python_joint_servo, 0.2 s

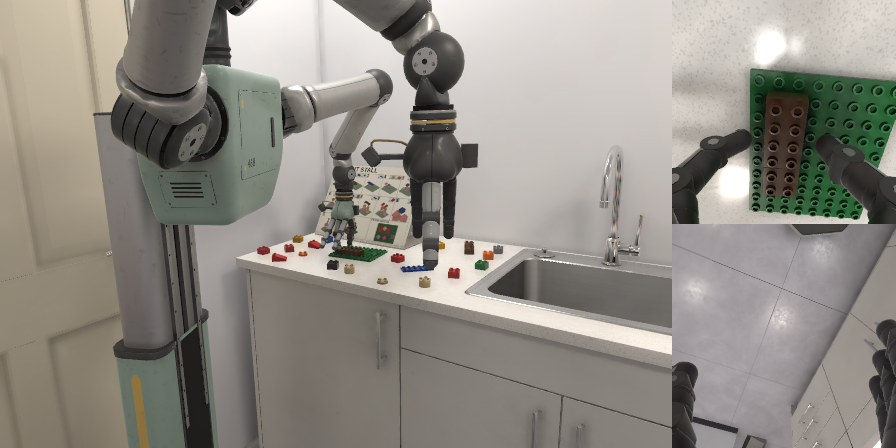R joints -33 144 40 120 -59 32 73, 463 -231 293, 0 0 -100, 0 100 0, 126, tips 0 -75 145, 23 74 147, 0 74 147, -23 74 147. L joints 112 44 115 100 48 10 16, 157 674 44, -2 -2 -100, 34 94 -3, 47, tips 0 33 145, 23 -102 130, 0 -32 147, -23 -102 130. Torso joints 860. Base. Camera 476 -904 468, -21 95 -22, 98 21 -3
right.servo_j([-0.578, 2.522, 0.696, 2.096, -1.030, 0.565, 1.282])
right.gripper.move(0.126)
right.move_thumb(0.000, -0.075, 0.145)
right.move_index(0.023, 0.074, 0.147)
right.move_middle(0.000, 0.074, 0.147)
right.move_ring(-0.023, 0.074, 0.147)
left.servo_j([1.947, 0.776, 2.004, 1.750, 0.837, 0.174, 0.275])
left.gripper.move(0.047)
left.move_thumb(0.000, 0.033, 0.145)
left.move_index(0.023, -0.102, 0.130)
left.move_middle(0.000, -0.032, 0.147)
left.move_ring(-0.023, -0.102, 0.130)
torso.move(0.860)
base.move(0.000, 0.000, 0.000)

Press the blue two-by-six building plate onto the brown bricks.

left.gripper.move(0.077)
left.move_thumb(0.000, 0.053, 0.149)
left.move_middle(0.000, -0.052, 0.150)
